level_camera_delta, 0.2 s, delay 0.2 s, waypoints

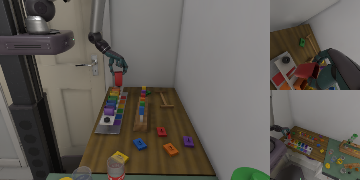R -95 329 947, 10 92 -39, 97 0 23, 41, tips 15 20 124, 23 76 125, 7 76 125, -10 43 56, -22 42 51. Camera 493, 0 42 91, 100 -1 0

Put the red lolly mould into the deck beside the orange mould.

R495523495500533500485t501513497i499494499m500493499r500500500l501499501
